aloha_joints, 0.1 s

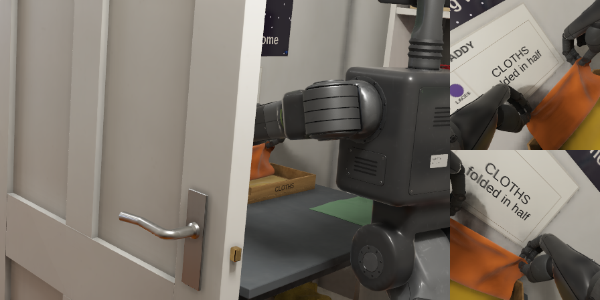R joints 57 25 -34 54 42 -29 0, 767 -278 115, 52 8 -85, 84 13 53, 0, tips 17 44 122, 24 60 124, 5 54 125, -10 43 56, -22 42 51. L joints 76 -5 -84 42 9 -39 75, 737 -83 116, 52 -9 -85, -84 14 -53, 0, tips 15 -44 123, 23 -55 125, 5 -53 124, -10 -43 56, -22 -42 51. Torso joints 300. Base. Camera -899 1156 537, 78 -59 -20, -59 -80 8
[1.323, -0.092, -1.465, 0.737, 0.150, -0.688, 1.306, 0.00, 0.015, -0.044, 0.123, 0.023, -0.055, 0.125, 0.005, -0.053, 0.124, -0.010, -0.043, 0.056, -0.022, -0.042, 0.051, 1.002, 0.443, -0.593, 0.934, 0.735, -0.502, -0.005, 0.00, 0.017, 0.044, 0.122, 0.024, 0.060, 0.124, 0.005, 0.054, 0.125, -0.010, 0.043, 0.056, -0.022, 0.042, 0.051, 0.300, 0.000, 0.000, 0.000]

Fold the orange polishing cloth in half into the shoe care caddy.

[1.318, -0.083, -1.466, 0.757, 0.142, -0.698, 1.312, 0.00, 0.018, -0.059, 0.115, 0.021, -0.045, 0.121, 0.005, -0.045, 0.120, -0.011, -0.043, 0.056, -0.021, -0.042, 0.051, 0.995, 0.445, -0.591, 0.942, 0.729, -0.502, 0.001, 0.00, 0.018, 0.060, 0.115, 0.022, 0.054, 0.122, 0.005, 0.044, 0.120, -0.011, 0.043, 0.056, -0.021, 0.042, 0.051, 0.300, 0.000, 0.000, 0.000]
